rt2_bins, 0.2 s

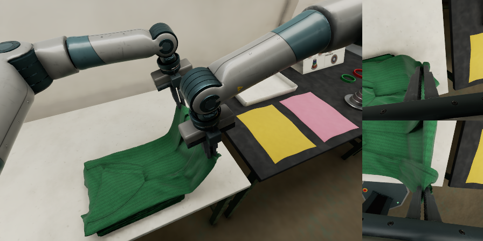R 424 -89 268, 7 -19 -98, 37 -91 21, 7. L 641 1 268, 7 -19 -98, 38 -90 20, 7. Base. Head 0 48. Camera 136 0 737, 67 0 -75, 0 -100 0

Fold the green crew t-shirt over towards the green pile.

0 128 127 128 128 128 128 245 128 127 128 128 127 128 243 127 129 128 128 128
